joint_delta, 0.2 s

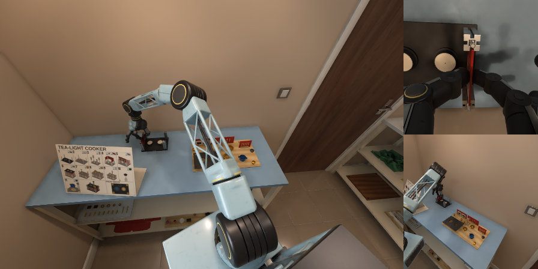R joints 9 65 41 67 -40 59 -34, 897 192 967, 3 6 -100, 39 92 7, 0, tips 0 -12 175, 30 95 176, 0 8 178, -30 103 173. Torso joints 603. Base. Camera 13 165 1758, 63 -33 -70, -46 -89 0

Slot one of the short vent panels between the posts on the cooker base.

R500503497503499494501500t500512495i500500500m500481491r500505497 B500500500
